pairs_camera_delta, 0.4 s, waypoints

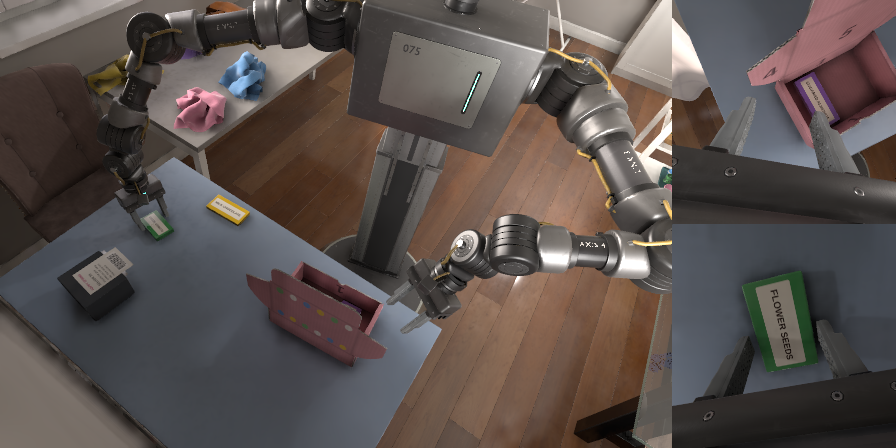R -519 -14 1194, 5 71 70, -71 52 -48, 64. L 132 186 867, -59 63 50, -36 -77 53, 56. Base. Camera 1016, 10 -60 -79

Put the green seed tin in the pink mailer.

R: position x=-1 y=+5 z=+6 rotation rx=-0.1 ry=-0.4 rz=+0.1 grip=-6 | L: position x=+1 y=+1 z=+0 | base forward=+0 left=+0 turn_left=+0.0
